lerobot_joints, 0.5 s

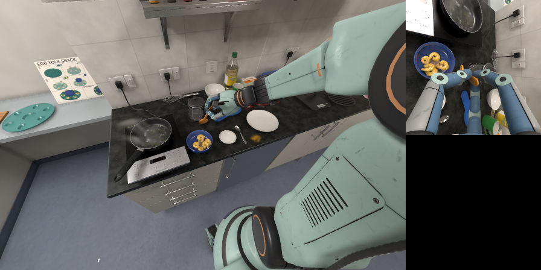R joints 21 -2 129 73 46 -54, 452 5 258, 59 49 -64, 80 -45 40, 2, tips 0 -11 145, 6 4 143, -6 7 143. Torso joints 310. Base. Head -20 52. Camera 40 184 646, 58 -21 -78, -34 -94 0
{"j1.pos": 21.5, "j2.pos": -2.4, "j3.pos": 129.2, "j4.pos": 72.6, "j5.pos": 46.3, "j6.pos": -54.4, "grip.pos": 2, "thumb_x.pos": 0.0, "thumb_y.pos": -11.3, "thumb_z.pos": 145.2, "index_x.pos": 5.7, "index_y.pos": 3.6, "index_z.pos": 143.4, "middle_x.pos": -5.8, "middle_y.pos": 7.5, "middle_z.pos": 143.1, "t1.pos": 309.6, "forward.pos": 0.0, "left.pos": 0.0, "turn_left.pos": 0.0, "pan.pos": -20.1, "tilt.pos": 51.6}

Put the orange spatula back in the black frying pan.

{"j1.pos": 3.5, "j2.pos": -1.0, "j3.pos": 125.7, "j4.pos": 72.9, "j5.pos": 40.9, "j6.pos": -49.0, "grip.pos": 0, "thumb_x.pos": -0.5, "thumb_y.pos": -3.9, "thumb_z.pos": 141.5, "index_x.pos": -0.3, "index_y.pos": -0.4, "index_z.pos": 140.4, "middle_x.pos": -0.8, "middle_y.pos": 0.6, "middle_z.pos": 140.1, "t1.pos": 309.6, "forward.pos": -0.1, "left.pos": -0.1, "turn_left.pos": 0.0, "pan.pos": -20.2, "tilt.pos": 51.6}
